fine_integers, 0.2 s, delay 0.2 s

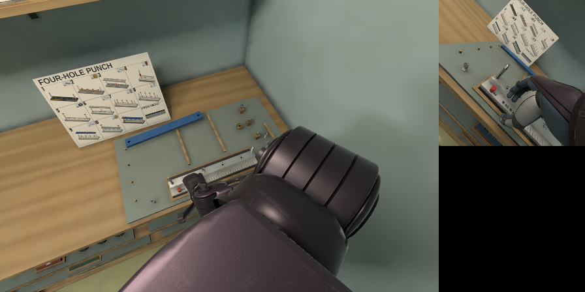R 297 -140 100, 4 1 -100, 95 -32 3, 32, tips 13 17 104, 20 61 105, 5 61 105, -8 34 55, -18 33 50. Base. Head -48 60. Camera 94 -52 762, 33 -37 -87, -75 -67 0
29692,-13953,10027,25379,18320,637,3199,1282,1668,10409,2018,6136,10506,531,6119,10479,-818,3371,5546,-1783,3273,4991,0,0,0,-8431,10511

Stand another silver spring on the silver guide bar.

33154,-6253,8582,24027,20168,296,3216,1295,1667,10411,2019,6152,10496,527,6208,10471,-820,3370,5555,-1752,3274,4964,-2,4,0,-8413,10499
